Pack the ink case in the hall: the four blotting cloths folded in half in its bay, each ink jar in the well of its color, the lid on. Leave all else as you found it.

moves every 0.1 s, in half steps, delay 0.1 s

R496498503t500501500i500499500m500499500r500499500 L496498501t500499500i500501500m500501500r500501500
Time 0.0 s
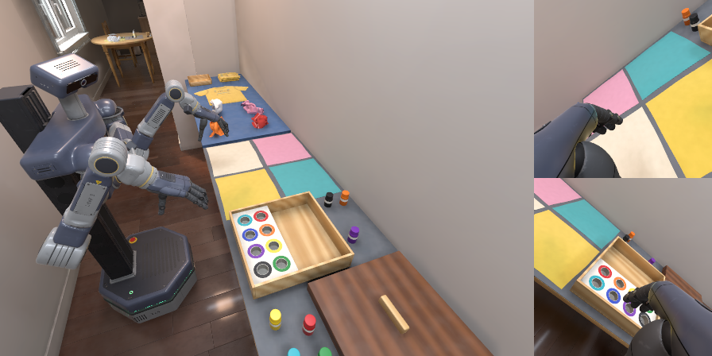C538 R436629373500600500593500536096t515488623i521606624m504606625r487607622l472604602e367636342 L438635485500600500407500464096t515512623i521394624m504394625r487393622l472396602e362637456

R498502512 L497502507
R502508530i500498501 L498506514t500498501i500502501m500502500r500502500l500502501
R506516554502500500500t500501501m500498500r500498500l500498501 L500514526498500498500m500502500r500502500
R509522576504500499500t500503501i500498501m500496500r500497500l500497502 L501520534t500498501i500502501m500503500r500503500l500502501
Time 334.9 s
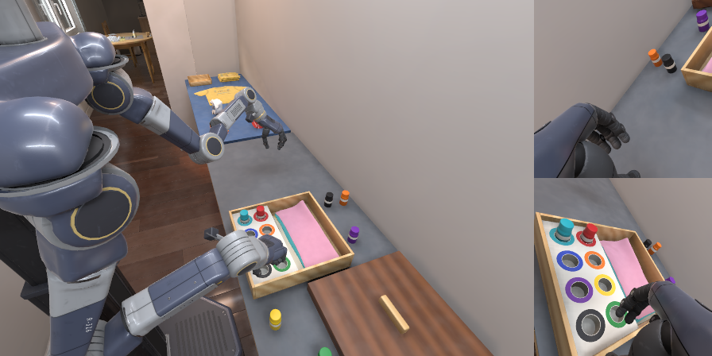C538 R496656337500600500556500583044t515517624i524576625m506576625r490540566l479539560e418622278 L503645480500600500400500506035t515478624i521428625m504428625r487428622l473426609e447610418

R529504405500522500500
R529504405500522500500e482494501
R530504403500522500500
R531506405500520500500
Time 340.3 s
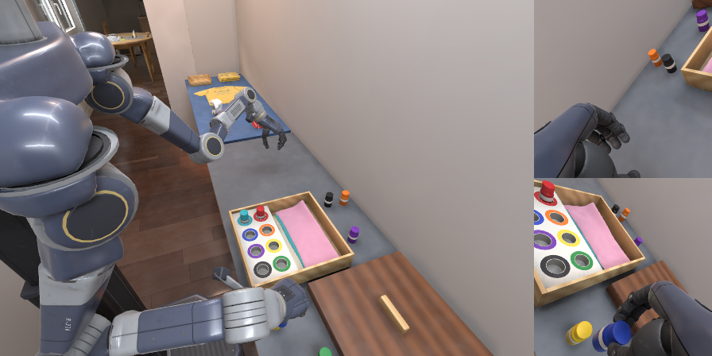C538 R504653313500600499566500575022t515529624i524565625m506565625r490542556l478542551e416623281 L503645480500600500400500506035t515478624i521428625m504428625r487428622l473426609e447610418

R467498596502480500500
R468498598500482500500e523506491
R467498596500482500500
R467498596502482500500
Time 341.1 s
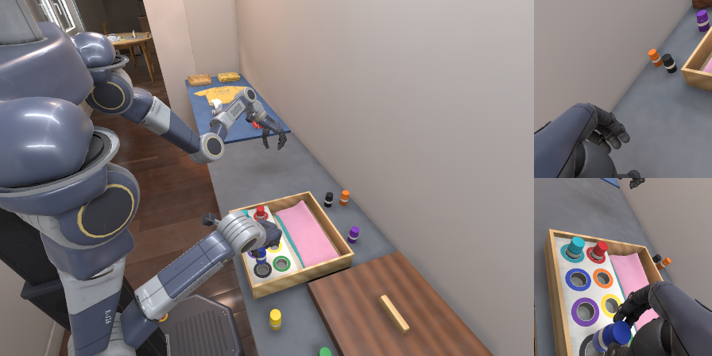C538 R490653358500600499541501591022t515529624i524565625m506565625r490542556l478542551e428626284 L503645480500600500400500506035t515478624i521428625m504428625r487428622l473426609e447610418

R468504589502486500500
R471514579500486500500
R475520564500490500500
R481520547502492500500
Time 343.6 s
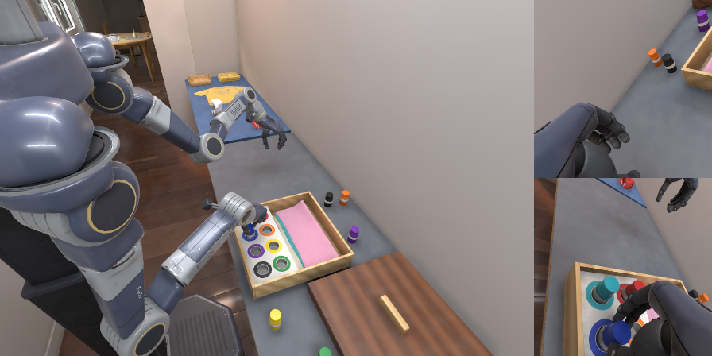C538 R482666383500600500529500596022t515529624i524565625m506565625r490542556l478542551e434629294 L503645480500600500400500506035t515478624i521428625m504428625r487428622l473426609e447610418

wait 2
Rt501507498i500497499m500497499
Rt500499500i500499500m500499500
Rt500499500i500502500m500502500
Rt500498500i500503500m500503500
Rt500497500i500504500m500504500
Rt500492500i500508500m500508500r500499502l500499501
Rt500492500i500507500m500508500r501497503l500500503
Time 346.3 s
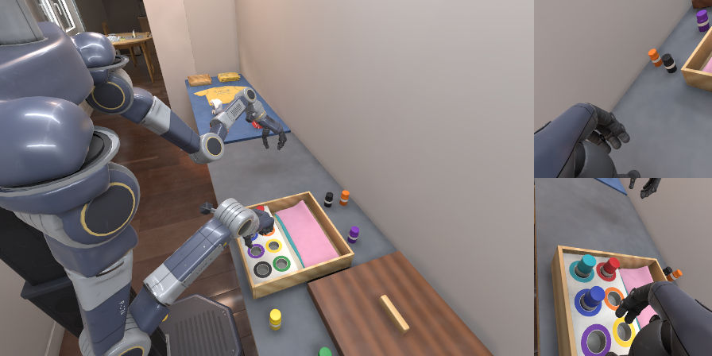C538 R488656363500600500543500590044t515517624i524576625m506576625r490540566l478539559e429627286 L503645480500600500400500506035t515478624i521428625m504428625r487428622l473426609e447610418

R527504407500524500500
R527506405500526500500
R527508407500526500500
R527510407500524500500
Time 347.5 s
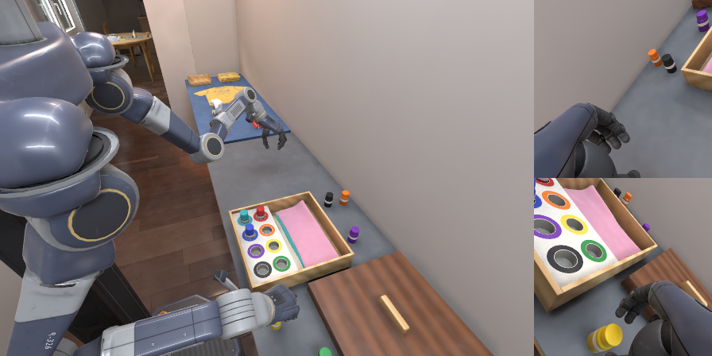C538 R502671316500600500575500566044t515517624i524576625m506576625r490540566l478539559e412616269 L503645480500600500400500506035t515478624i521428625m504428625r487428622l473426609e447610418

R496520501
hold
R498500498
hold
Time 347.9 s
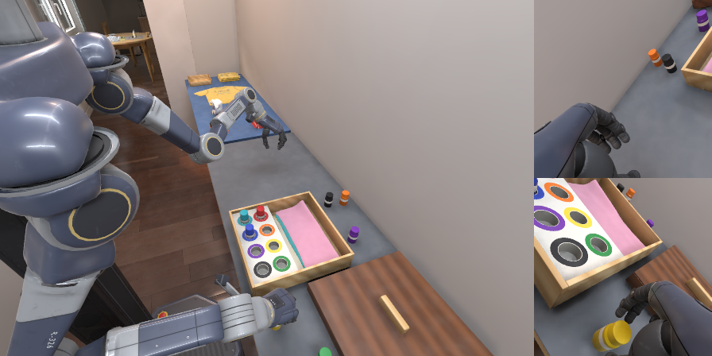C538 R501675316500600500575500566044t515517624i524576625m506576625r490540566l478539559e412616269 L503645480500600500400500506035t515478624i521428625m504428625r487428622l473426609e447610418

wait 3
R498500502
hold
R498498500
hold
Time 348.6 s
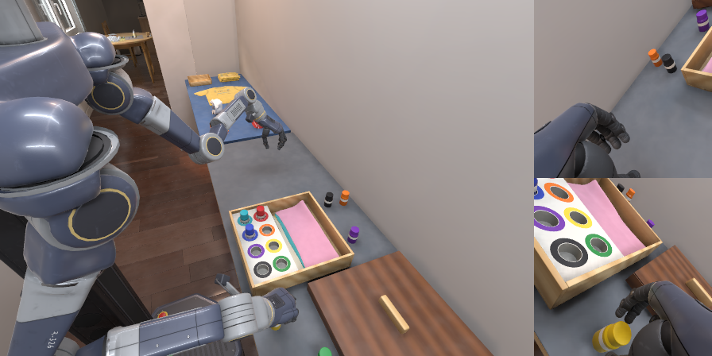C538 R502675317500600500575500566044t515517624i524576625m506576625r490540566l478539559e412616270 L503645480500600500400500506035t515478624i521428625m504428625r487428622l473426609e447610418

hold
R498500498t500501500
Rt500505500i499498500m500498500
Rt500504500i500497500m500497500
Rt500505500i500495500m500495500
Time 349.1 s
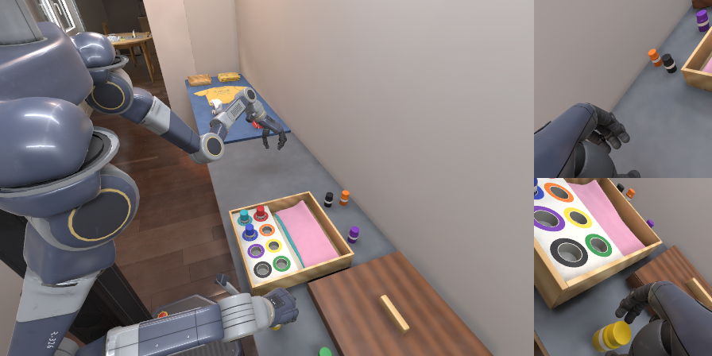C538 R501675317500600500575500566040t515520624i524575625m506575625r490540566l478539559e412616269 L503645480500600500400500506035t515478624i521428625m504428625r487428622l473426609e447610418

Rt500504500i500495500m500495500
Rt500504500i500495500m500495500
Rt500504500i500495500m500495500
Rt500504500i500495500m500495500
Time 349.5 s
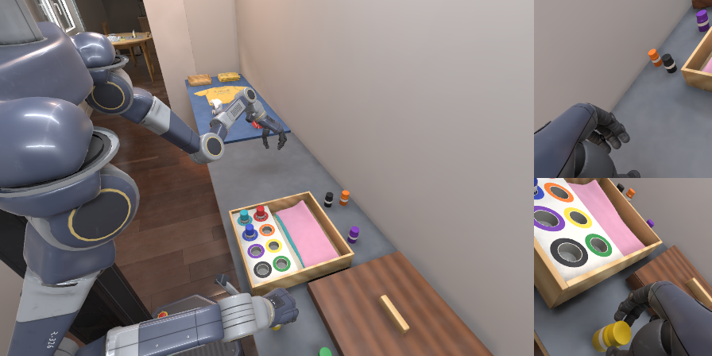C538 R501675317500600500575500566028t515525625i524568625m506568625r490540566l478539559e412616269 L503645480500600500400500506035t515478624i521428625m504428625r487428622l473426609e447610418

Rt500504500i500495500m500495500
Rt500502500i500495500m500495500
Rt500504499i499499500m500499500
R498500498t501510498i499498499m500498499r500501498l501500499
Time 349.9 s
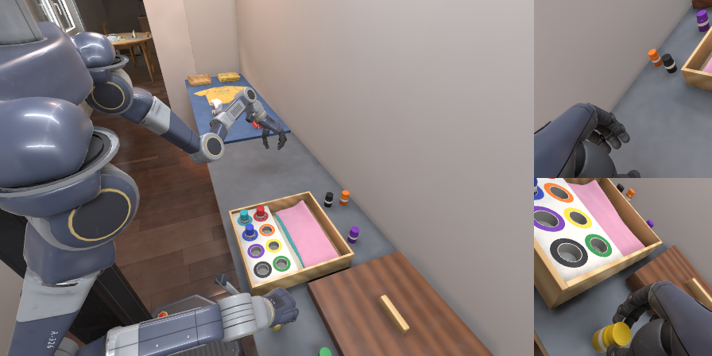C538 R502675317500600500575500566024t515526625i524564626m506565626r490540566l478539559e412616269 L503645480500600500400500506035t515478624i521428625m504428625r487428622l473426609e447610418

Rt501515496i499496498m500496498r500500497l501500497
Rt501513496i499494498m500495497
Rt501513496i499492498m500492497r500500497l501500497
Rr500500497
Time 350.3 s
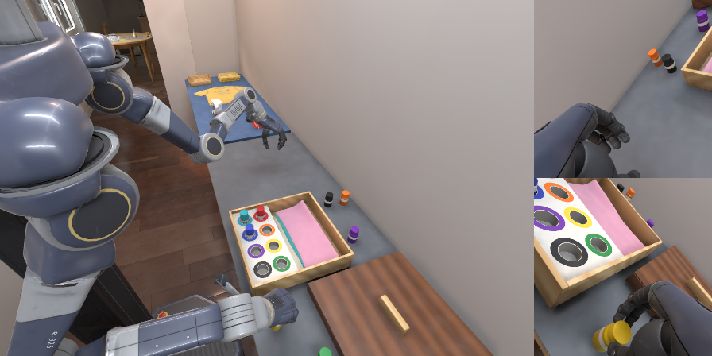C538 R501675317500600500575500566022t515529624i524566625m507566625r490540562l479539556e412616269 L503645480500600500400500506035t515478624i521428625m504428625r487428622l473426609e447610418

Rl500500498
Rm499493498r500500497l500500498
R500496498
R500486498r500501497l500501498
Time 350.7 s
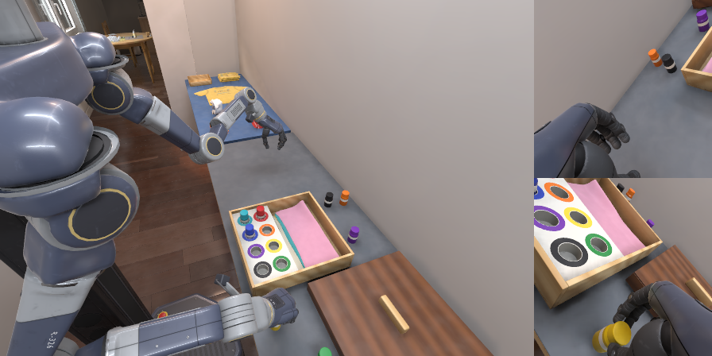C538 R501675317500600500575500566022t515528624i524565625m506565625r490540559l479539554e412616269 L503645480500600500400500506035t515478624i521428625m504428625r487428622l473426609e447610418

R498472500
R498460500
R498450500t500513497r499501499l500501499
R497438510
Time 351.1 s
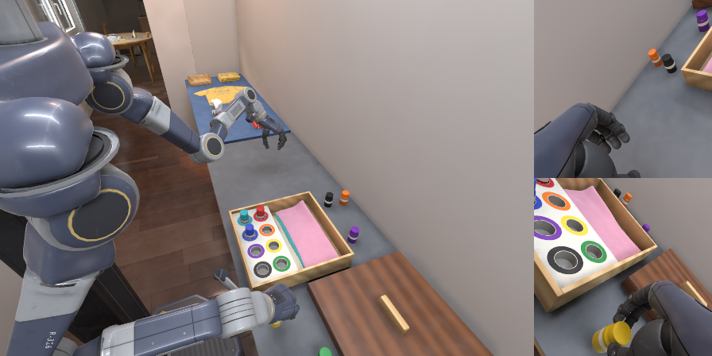C538 R502668317500600500575500566022t515528624i524565625m506565625r490541557l479540552e411616269 L503645480500600500400500506035t515478624i521428625m504428625r487428622l473426609e447610418

R497430525500496500500
R499438549500490500500r500501499l500501499
R500452571500486500500
R500472585500484500500
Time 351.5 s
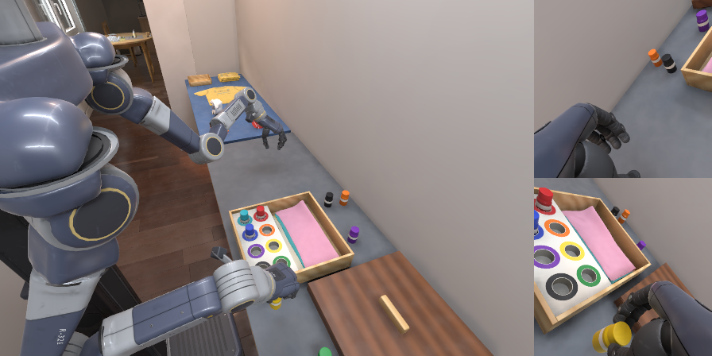C538 R502654327500600500570500571022t515528624i524565625m506565625r490542556l478542551e417621274 L503645480500600500400500506035t515478624i521428625m504428625r487428622l473426609e447610418

R499490591500482500500
R495500594500480500500
R497500593500480500500
R497498593500480500500
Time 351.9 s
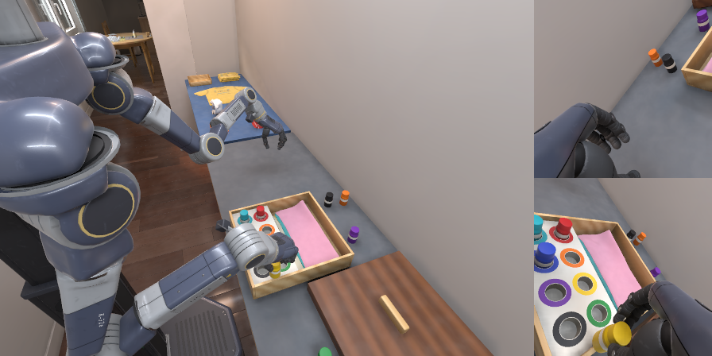C538 R502653345500600500561500579022t515528624i524565625m506565625r490542556l478542551e425625281 L503645480500600500400500506035t515478624i521428625m504428625r487428622l473426609e447610418

R497500591500480500500
R497504579502482500500
R497508565502486500500
R499516549500490500500
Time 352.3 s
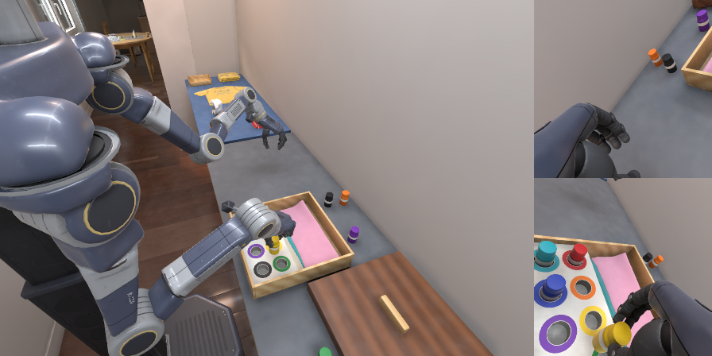C538 R502654365500600500548500587022t515528624i524565625m506565625r490542556l478542551e434629297 L503646480500600500400500506035t515478624i521428625m504428625r487428622l473426609e447610418

R499522535500494500500
R499520522502496500500
R498516516
R499508508
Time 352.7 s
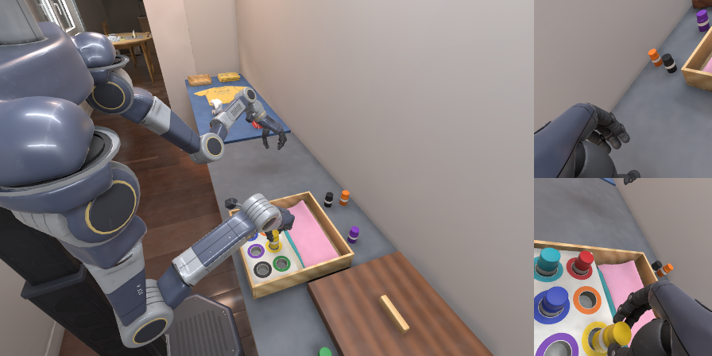C538 R502658371500600500545500589022t515528624i524565625m506565625r490542556l478542551e435629300 L503645480500600500400500506035t515478624i521428625m504428625r487428622l473426609e447610418

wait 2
R498498498
hold
R498502498
R498504498
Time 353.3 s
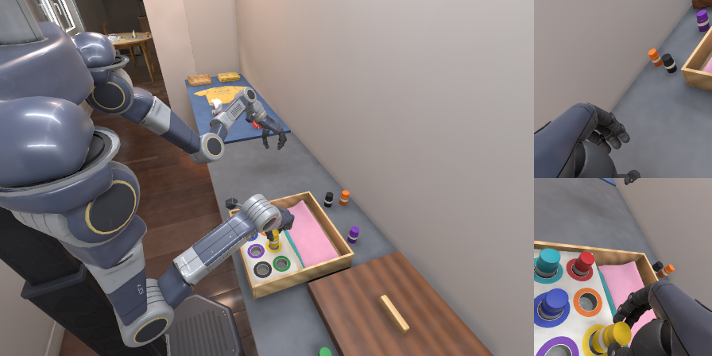C538 R502659372500600500545500589022t515528624i524565625m506565625r490542556l478542551e435629300 L503645480500600500400500506035t515478624i521428625m504428625r487428622l473426609e447610418

R498506498
R498506498
R498506498
R498508498
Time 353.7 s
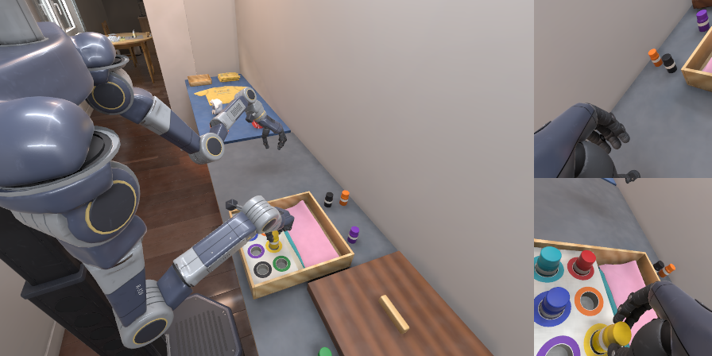C538 R502660372500600500545500589022t515528624i524565625m506565625r490542556l478542551e435629300 L503645480500600500400500506035t515478624i521428625m504428625r487428622l473426609e447610418

R498510498
R498512498
R500514498
R500514498
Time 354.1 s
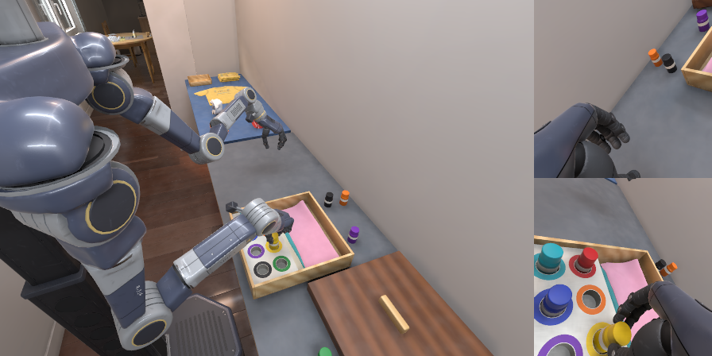C538 R502663372500600500545500589022t515528624i524565625m506565625r490542556l478542551e435629299 L503645480500600500400500506035t515478624i521428625m504428625r487428622l473426609e447610418

R498512498
R498508498
R498506498
R498504498
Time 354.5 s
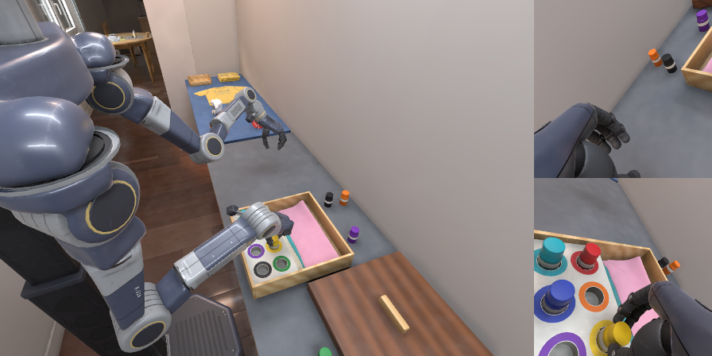C538 R502666372500600500545500589022t515528624i524565625m506565625r490542556l478542551e435629298 L503645480500600500400500506035t515478624i521428625m504428625r487428622l473426609e447610418

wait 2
Rt501507499i500497500m500497499
Rt501500500i500499500m500499500
Rt500499500i500502500m500502500
Rt500497500i500503500m500503500
Rt500497500i500504500m500504500
R500500498t500493500i500508500m500508500r500499502l500499501
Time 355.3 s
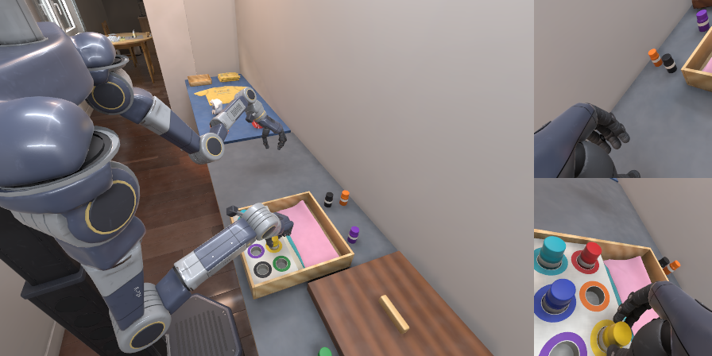C538 R502666372500600500545500589026t515526625i524567626m506567625r490542556l478542551e435629298 L503646480500600500400500506035t515478624i521428625m504428625r487428622l473426609e447610418

Rt500492500i500508500m500508500r500497503l501498505
Rt500494500m500506500r500499506l500499503
Ri500503500l501499506
Rr500500503
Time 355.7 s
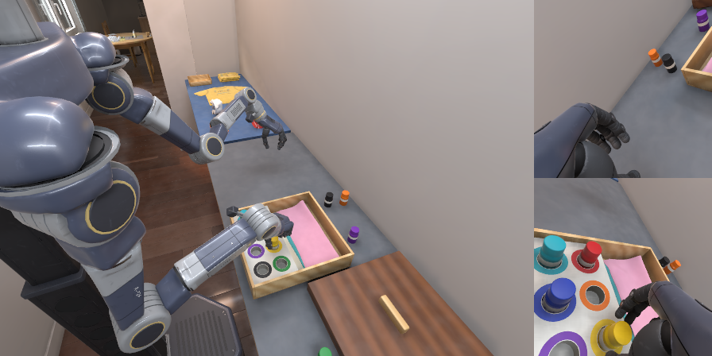C538 R502666372500600500545500589042t515518625i524575626m506575626r490540560l478540554e435629298 L503645480500600500400500506035t515478624i521428625m504428625r487428622l473426609e447610418

Rr500500502
Rr500500502
Rr500500502l500499501
Rr500500502
Rr500500502
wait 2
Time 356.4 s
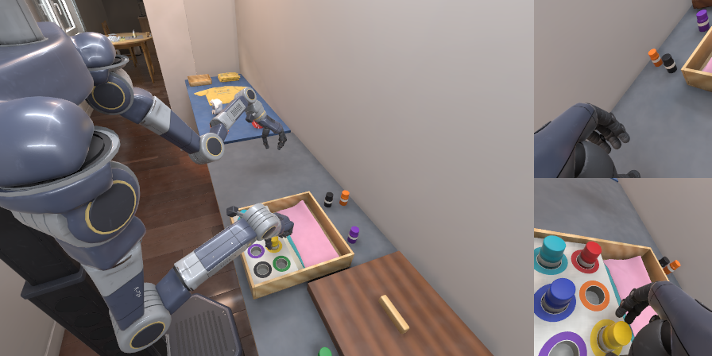C538 R502666372500600500545500589044t515517625i524576626m506576626r490540566l478539559e435629298 L503645480500600500400500506035t515478624i521428625m504428625r487428622l473426609e447610418

hold
hold
hold
R497500496
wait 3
R500484498
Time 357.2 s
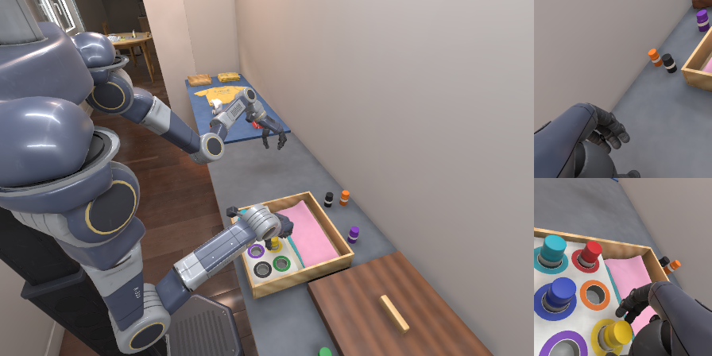C538 R502666371500600500545500589044t515517625i524576626m506576626r490540566l478539559e434629298 L503645480500600500400500506035t515478624i521428625m504428625r487428622l473426609e447610418

R500470498
R503462490
R505460477500504500500
R516466453500510500500
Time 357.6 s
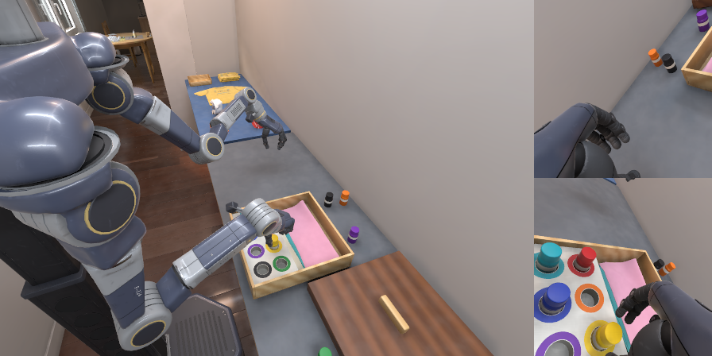C538 R502659369500600500546500589044t515517625i524576626m506576626r490540566l478539559e435629299 L503646480500600500400500506035t515478624i521428625m504428625r487428622l473426609e447610418

R526478428500514500500
R532490413500518500500
R533498406500518500500
R535500406500518500500
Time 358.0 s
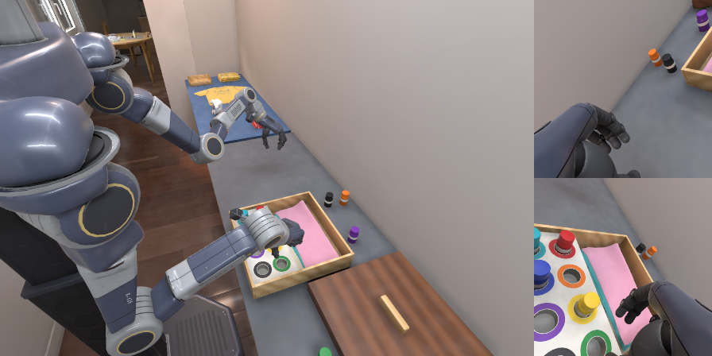C538 R509656352500600500557500582044t515517625i524576626m506576626r490540566l478539559e431629295 L503645480500600500400500506035t515478624i521428625m504428625r487428622l473426609e447610418

R535500408498520500500
R533502408498520500500e493498497
R533504406500518500500e498500502
R533506406500518500500e503502518
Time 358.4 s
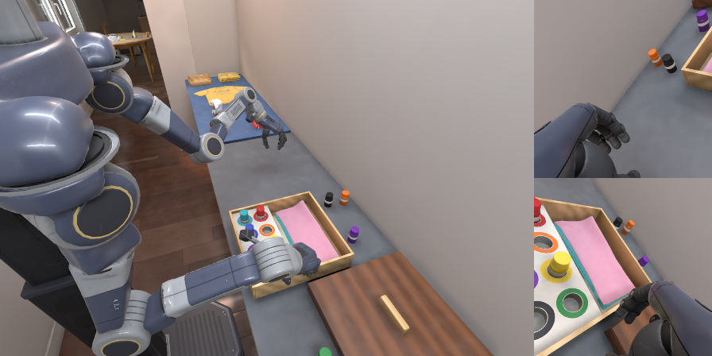C538 R516656334500600500567500574044t515517625i524576626m506576626r490540566l478539559e430628294 L503645480500600500400500506035t515478624i521428625m504428625r487428622l473426609e447610418

R533506406500520500500
R533508408498518498500
R533510408498516498500
R532514411500516500500
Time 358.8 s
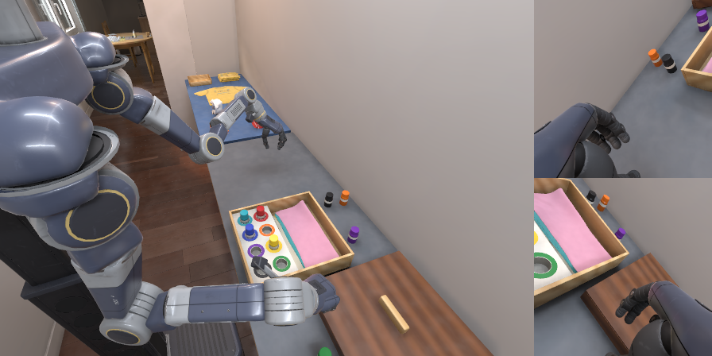C538 R524658314500600500577500564044t515517625i524576626m506576626r490540566l478539559e431629299 L503645480500600500400500506035t515478624i521428625m504428625r487428622l473426609e447610418

R530522415500516500500
R524536428498512500500
R517546447498508500500
R508548473
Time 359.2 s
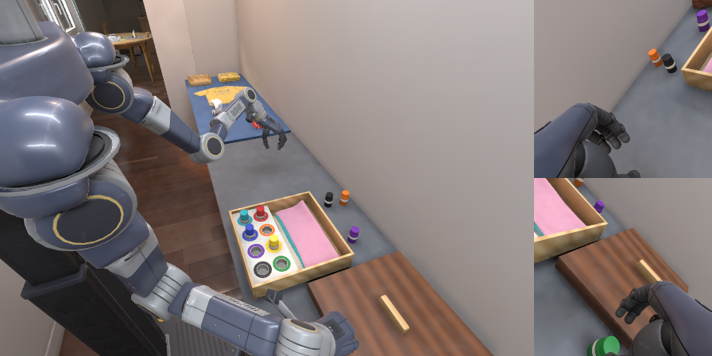C538 R530665297500600500583500556044t515517625i524576626m506576626r490540566l478539559e442629310 L503645480500600500400500506035t515478624i521428625m504428625r487428622l473426609e447610418

R503542490500502498500
R498534498
R498526500
R498514500
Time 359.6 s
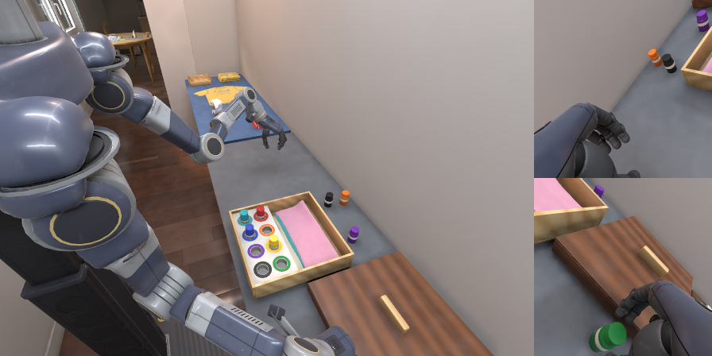C538 R530674294500600500583500555044t515517625i524576626m506576626r490540566l478539559e442629311 L503645480500600500400500506035t515478624i521428625m504428625r487428622l473426609e447610418

hold
R498500500
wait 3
Rt500504499i500498499m500498499
R496498499t501508499i499495499m500496499r500500498l501501499
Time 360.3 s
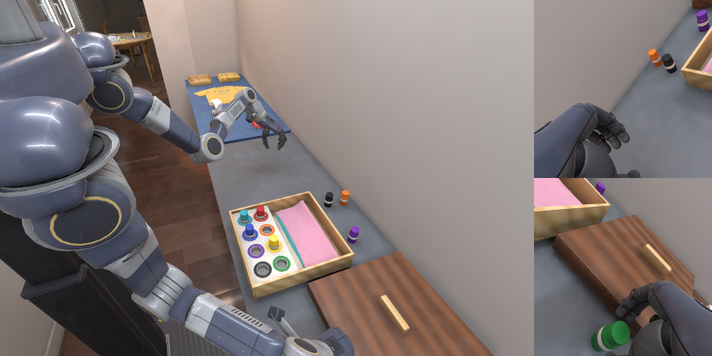C538 R531675295500600500583500555044t515517625i524576626m506576626r490540566l478539559e442629310 L503645480500600500400500506035t515478624i521428625m504428625r487428622l473426609e447610418

Rt500505500i500495500m500495500r500500501l501500500
R496500501t500503500r500500501l500500501
Rt500502500i500496500m500496500r500500501
Rt500503500i500495500m500495500
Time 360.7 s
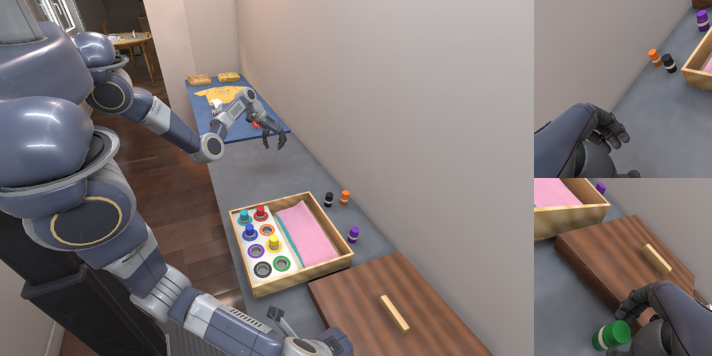C538 R530675295500600500583500555033t515523624i524571625m506571625r490540566l479539560e441629310 L503645480500600500400500506035t515478624i521428625m504428625r487428622l473426609e447610418

Rt500503500i500495500m500495500
Rt500503500i500496500m500496500
Rt500503500i500495500m500495500
Rt500499500i500499500m500495500
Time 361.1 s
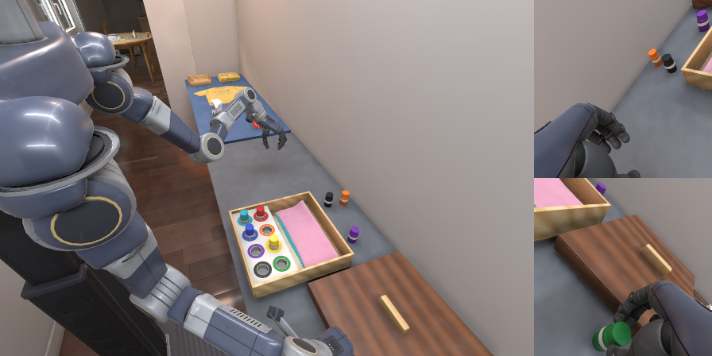C538 R530675295500600500583500555025t515526624i524565626m506565625r490540566l478539560e441629310 L503645480500600500400500506035t515478624i521428625m504428625r487428622l473426609e447610418

Rt500502500i500499500m500499500
Rt500508498i499498499m500499499r500500498l501500498
Rt501511498i499496499m500498499r500500497
Rt500509498m500497498r500500497l501500497
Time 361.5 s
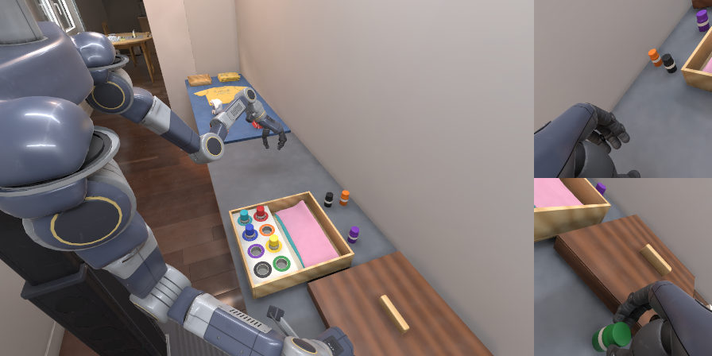C538 R530675295500600500583500555023t515527624i524565625m506565626r490540565l479539558e441629310 L503645480500600500400500506035t515478624i521428625m504428625r487428622l473426609e447610418

Ri500494498m500495498r500500497l501500497
Rr500500497
Rt501509498r500500497l501500498
Ri499495499r500500497l500500498
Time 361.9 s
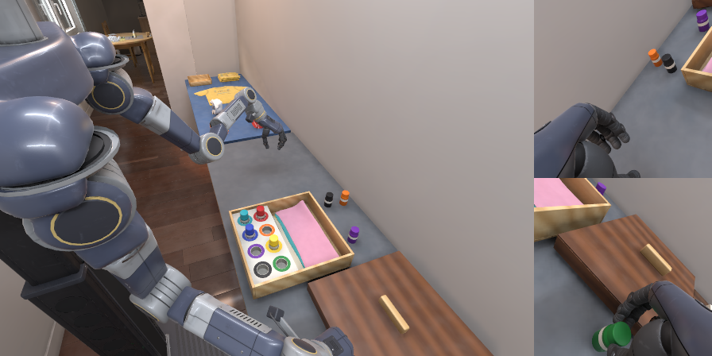C538 R530675295500600500583500555022t515527624i524564625m506564625r490540562l479539556e441629310 L503645480500600500400500506035t515478624i521428625m504428625r487428622l473426609e447610418

R498496500t501510498l500500498
R498484500r500501497l500500498
R498470498l500501498
R500454498
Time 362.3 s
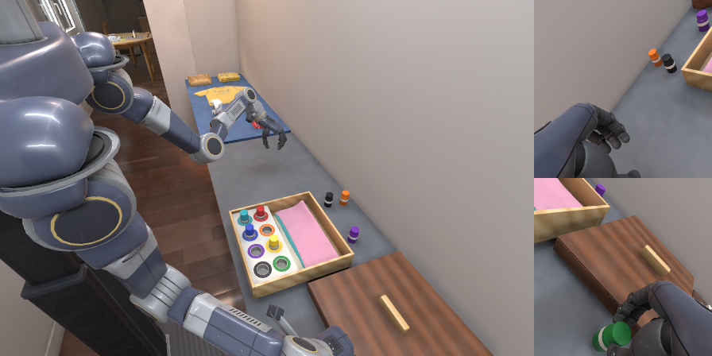C538 R530672294500600500583500555022t515527624i524565625m506564625r490541558l479539553e441629310 L503645480500600500400500506035t515478624i521428625m504428625r487428622l473426609e447610418

R497442505
R489436524500496500500t501512497i499493498m500494498r499501499l500501499
R481434547500492500500
R473444568500488502500l500501499
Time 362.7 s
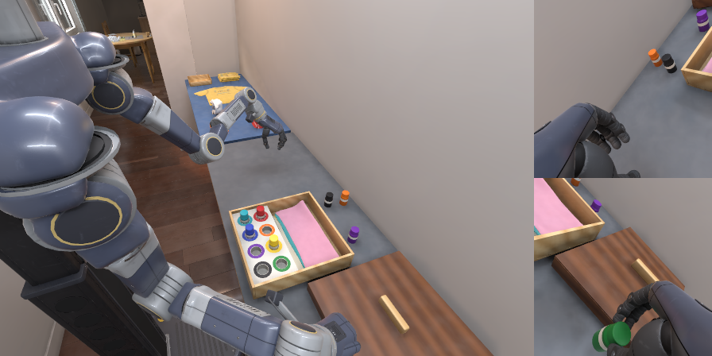C538 R529659300501600500582500557022t515527624i524564625m506564625r490541557l478541551e441629309 L503645480500600500400500506035t515478624i521428625m504428625r487428622l473426609e447610418

R467458581500484502500r500501499
R464478590500484500500t501513497
R461492595500484500500
R461498593502486500500
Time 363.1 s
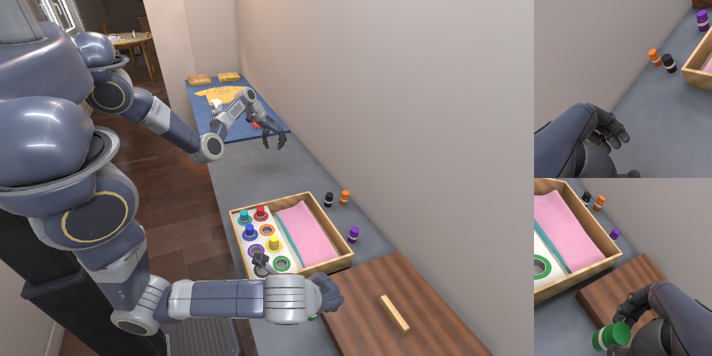C538 R522653317500600499576500566022t515527624i524564625m506564625r490542556l478541551e434629303 L503645480500600500400500506035t515478624i521428625m504428625r487428622l473426609e447610418

R461498593502486500500
R461498595502486500500
R463498592502486500500
R464500584500486500500
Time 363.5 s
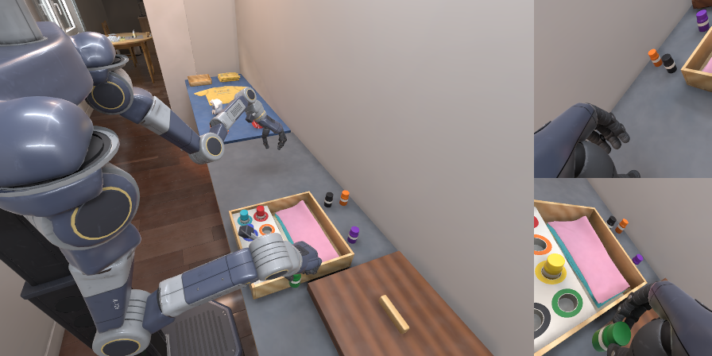C538 R513653340500600500567500574022t515527624i524564625m506564625r490542556l478541551e430628294 L503645480500600500400500506035t515478624i521428625m504428625r487428622l473426609e447610418

R468502575500486500500
R478512556502490500500
R485524535502494500500
R489528520500496500500
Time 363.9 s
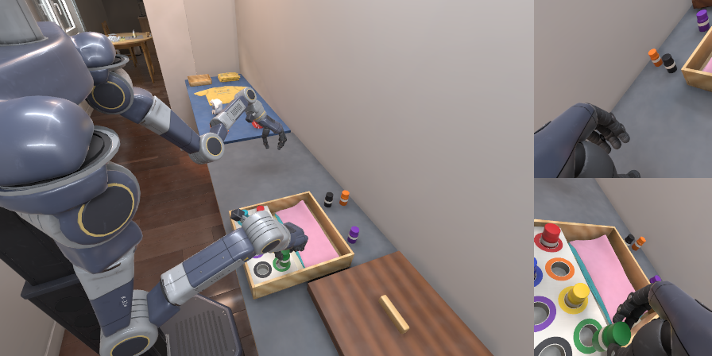C538 R508656353500600500561500579022t515527624i524564625m506564625r490542556l478541551e431628293 L503645480500600500400500506035t515478624i521428625m504428625r487428622l473426609e447610418

R492524511500496500500
R495514505
R498502502
hold
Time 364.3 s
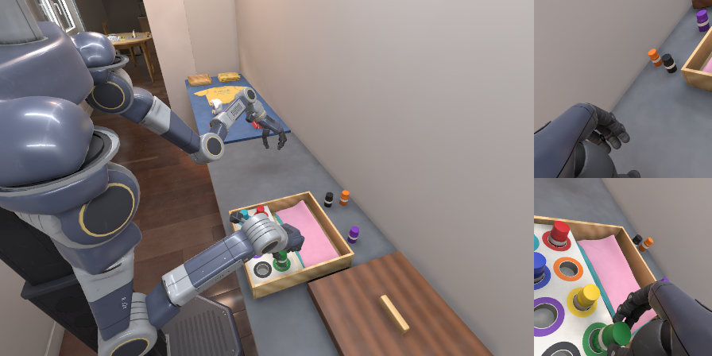C538 R507659355500600500560500580022t515527624i524564625m506564625r490542556l478541551e431628292 L503645480500600500400500506035t515478624i521428625m504428625r487428622l473426609e447610418

hold
R498502498
R498504498
R498506498
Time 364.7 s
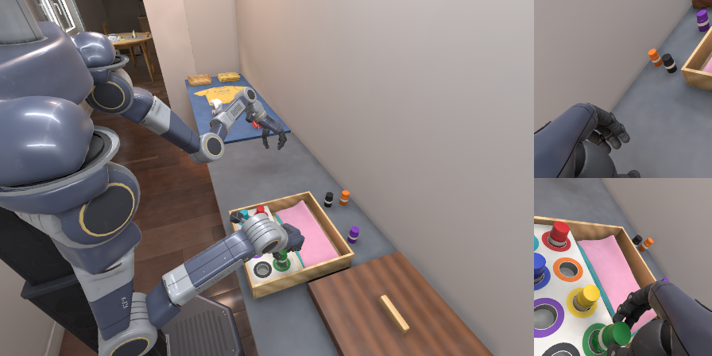C538 R507660355500600500560500580022t515527624i524564625m506564625r490542556l478541551e431628293 L503645480500600500400500506035t515478624i521428625m504428625r487428622l473426609e447610418

R498506498
R498506498
R500508498t502513497r500501500e505500493
R500510500
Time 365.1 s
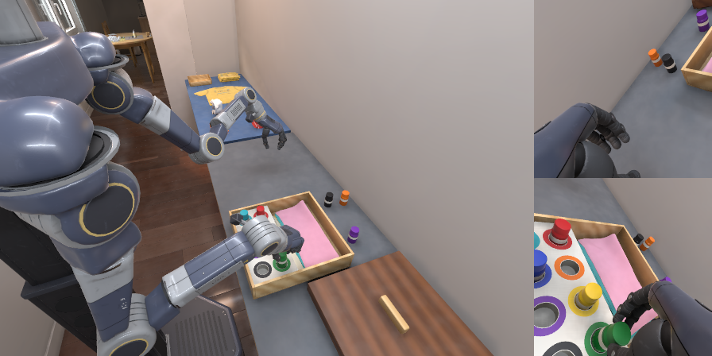C538 R508661355500600500560500580022t515527624i524564625m506564625r490542556l478541551e431628291 L503645480500600500400500506035t515478624i521428625m504428625r487428622l473426609e447610418

R498512500
R497514496
R497514496
R498510498
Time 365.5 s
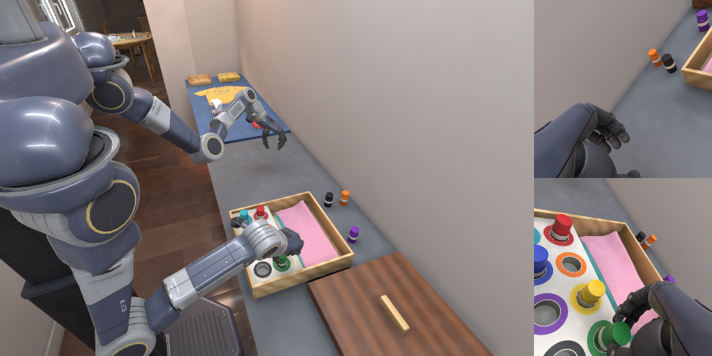C538 R507665355500600500560500580022t516527624i524564625m506564625r490543556l478541551e431628290 L503645480500600500400500506035t515478624i521428625m504428625r487428622l473426609e447610418

R500508500
R500508500
R498504498
hold
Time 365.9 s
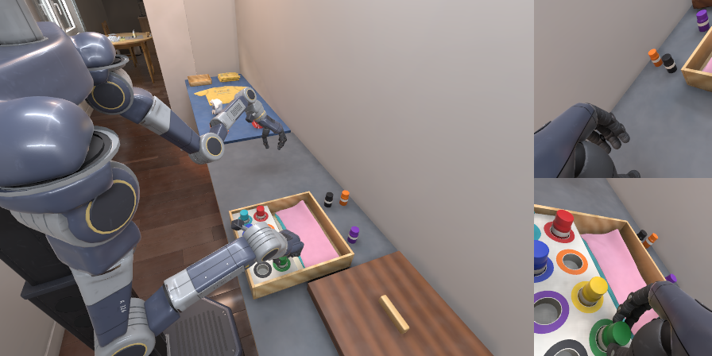C538 R508666355500600500560500580022t516527624i524564625m506564625r490543556l478541551e431628290 L503645480500600500400500506035t515478624i521428625m504428625r487428622l473426609e447610418

R498502498
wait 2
Rt501506498i499497499m500497499
Rt500500501i500499500m500499500
Rt500498500i500501500m500502500
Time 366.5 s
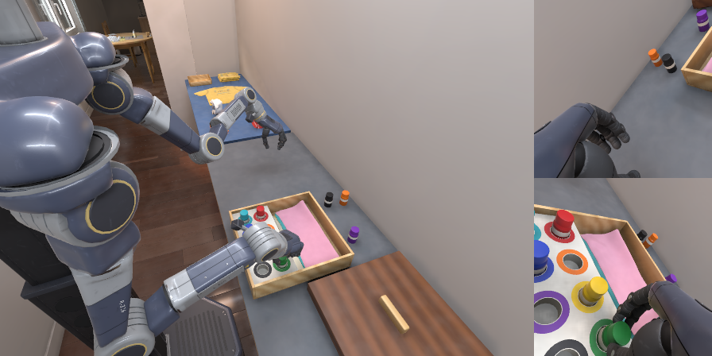C538 R508666355500600500560500580022t516527624i524565625m506564625r490543556l478541551e431628290 L503645480500600500400500506035t515478624i521428625m504428625r487428622l473426609e447610418

Rt500498500i500503500m500503500
Rt500497499i500504500m500504500
Rt500493500i500508500m500509500r500499502l500499501
Rt500493500i500509500m500509500r500498504l501497503
